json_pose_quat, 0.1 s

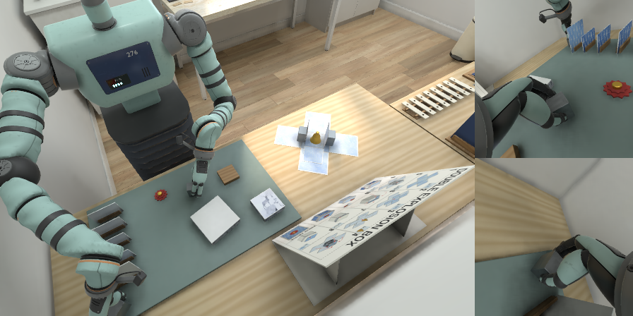R 654 -283 39, -12 5 -99, 57 -81 -11, 35, tips 12 16 104, 17 63 105, 3 63 105. L 437 24 39, -10 -36 -93, -94 34 -3, 24, tips 13 -21 104, 18 -57 105, 3 -58 106. Base. Camera 881 -9 740, -54 25 -80, 49 87 -7
{"right": {"position": [0.654, -0.283, 0.039], "rotation": [0.041, -0.951, -0.304, 0.048], "gripper": 0.035, "thumb": [0.012, 0.016, 0.104], "index": [0.017, 0.063, 0.105], "middle": [0.003, 0.063, 0.105]}, "left": {"position": [0.437, 0.024, 0.039], "rotation": [0.147, 0.559, -0.807, 0.123], "gripper": 0.024, "thumb": [0.013, -0.021, 0.104], "index": [0.018, -0.057, 0.105], "middle": [0.003, -0.058, 0.106]}, "base": [0.000, 0.000, 0.000]}

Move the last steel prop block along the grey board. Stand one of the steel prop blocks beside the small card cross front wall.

{"right": {"position": [0.654, -0.279, 0.047], "rotation": [0.042, -0.950, -0.305, 0.047], "gripper": 0.020, "thumb": [0.015, 0.043, 0.096], "index": [0.017, 0.045, 0.101], "middle": [0.003, 0.054, 0.103]}, "left": {"position": [0.436, 0.024, 0.039], "gripper": 0.010, "thumb": [0.015, -0.047, 0.095], "index": [0.017, -0.039, 0.099], "middle": [0.004, -0.048, 0.102]}}
